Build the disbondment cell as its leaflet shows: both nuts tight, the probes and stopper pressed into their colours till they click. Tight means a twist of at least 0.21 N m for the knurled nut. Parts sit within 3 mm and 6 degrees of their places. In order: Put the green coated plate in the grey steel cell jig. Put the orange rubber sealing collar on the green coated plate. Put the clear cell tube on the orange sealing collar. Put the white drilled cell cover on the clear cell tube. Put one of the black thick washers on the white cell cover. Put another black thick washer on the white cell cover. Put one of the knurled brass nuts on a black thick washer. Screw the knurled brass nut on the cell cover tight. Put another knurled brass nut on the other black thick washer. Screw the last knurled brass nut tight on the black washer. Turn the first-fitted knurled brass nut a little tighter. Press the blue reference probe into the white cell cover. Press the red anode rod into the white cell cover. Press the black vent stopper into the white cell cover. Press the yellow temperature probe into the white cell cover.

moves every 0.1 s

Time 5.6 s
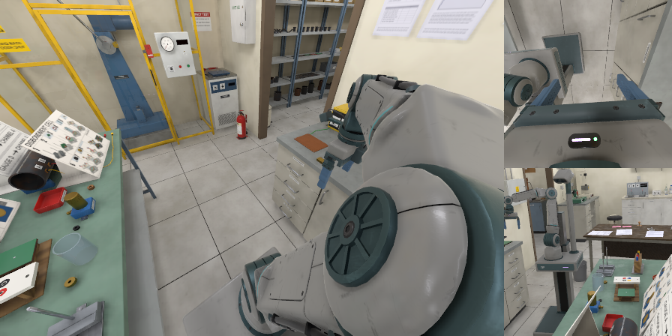C541 R557588335500600500581500559110e523526254

B500500479
B500500487
R499500500
R499500501 B502500503
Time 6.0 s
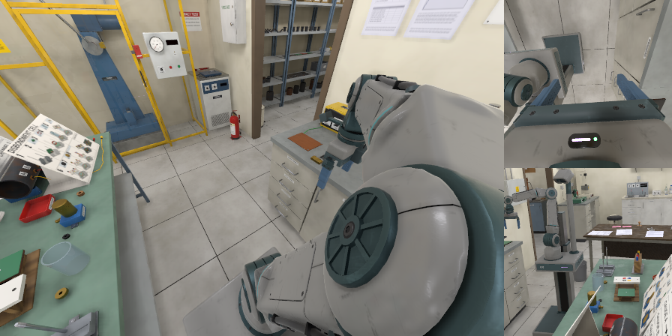C541 R557588335500600500581500559110e523526254

B504500512
B507500523
B511500533
B514501541
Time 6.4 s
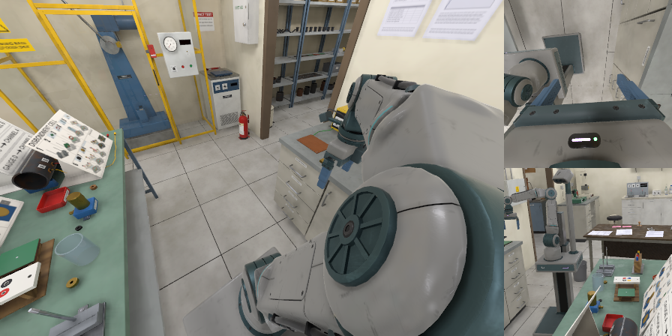C541 R557588335499600500581500559110e523526254

R499500501 B517501548
B520501555
B522501561
B524502568
